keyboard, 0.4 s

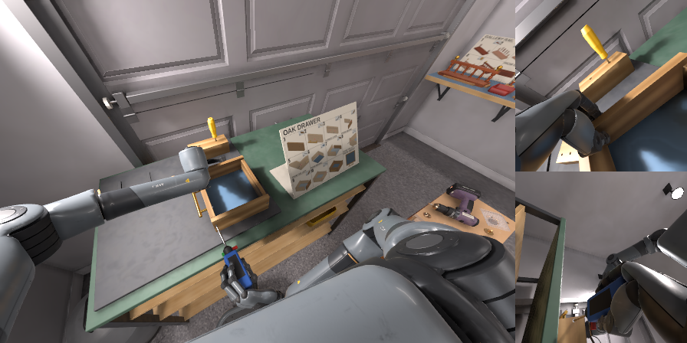R -72 579 122, -52 -2 85, -69 -57 -44, 34, tips 0 21 121, 25 66 123, 6 77 124, -14 68 121. L -230 561 481, -2 100 2, 44 3 -90, 8, tips 17 -34 122, 24 -58 125, 6 -58 126, -14 -58 122. Base. Camera 633, 0 75 66, 100 0 0

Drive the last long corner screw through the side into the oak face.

R> w1 x15 L> x8
